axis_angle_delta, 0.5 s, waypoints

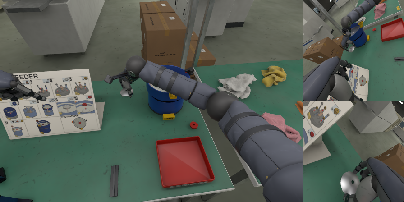R 638 57 961, 1 -1 -100, 89 45 0, 38, tips 15 11 124, 15 81 125, 6 45 63, -10 43 56, -22 42 51. L 419 331 1134, 0 0 -100, -58 82 0, 71, tips 15 12 123, 15 -104 124, 6 -44 75, -10 -40 66, -21 -39 60. Base. Head -6 48. Camera 129 -9 1438, 67 -7 -74, -11 -99 0

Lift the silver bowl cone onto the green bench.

right position: -0.1 0.8 -11.2; rotation: 0.03 0.09 -1.00 2.0; gripper: 2.3; thumb: 0.1 1.9 -0.2; index: 0.2 -1.8 -0.2; middle: 0.0 -0.1 0.1; ring: 0.0 0.0 0.0; little: 0.0 0.0 0.0
left position: 0.0 0.0 0.0; gripper: 7.1; thumb: 0.0 0.0 0.0; index: 0.1 -0.2 0.0; middle: 0.0 0.0 0.0; ring: 0.0 0.0 0.0; little: 0.0 0.1 0.0
base: 0.0 0.0 0.0
head: -0.1 0.1
